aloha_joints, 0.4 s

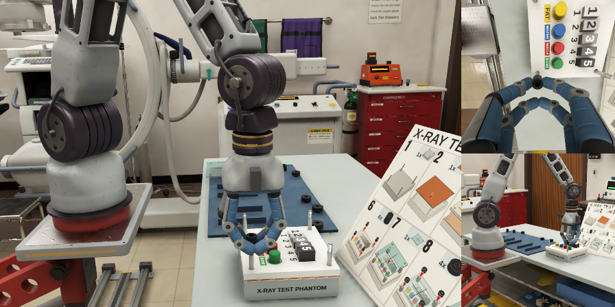R joints 37 17 129 -1 34 -35, 601 -242 115, -1 0 -100, 100 -2 -1, 11, tips 19 -14 146, 18 13 146, -18 6 144, -18 -5 143. Torso joints 425. Base. Camera 540 -774 405, 5 96 -26, 100 -6 -3
[0.637, 0.305, 2.249, -0.009, 0.593, -0.607, 0.09, 0.019, -0.014, 0.146, 0.018, 0.013, 0.146, -0.018, 0.006, 0.144, -0.018, -0.005, 0.143, 0.425, 0.000, 0.000, 0.000]

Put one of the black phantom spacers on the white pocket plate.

[0.637, 0.316, 2.253, -0.009, 0.578, -0.606, 0.00, 0.019, -0.002, 0.141, 0.018, -0.003, 0.139, -0.018, -0.003, 0.139, -0.018, 0.004, 0.139, 0.425, 0.000, 0.000, 0.000]
